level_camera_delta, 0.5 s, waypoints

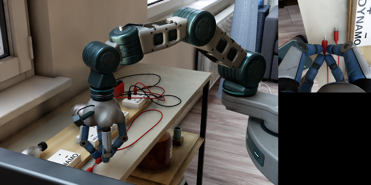R -90 517 864, 0 100 0, -24 0 97, 13, tips 0 -18 157, 18 0 157, 0 13 155, -12 0 154. Base. Camera 576, 0 37 93, 100 0 0

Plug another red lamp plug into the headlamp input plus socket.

R499470564500571499487t500504498i493500497m500499500r501500500 B500500500
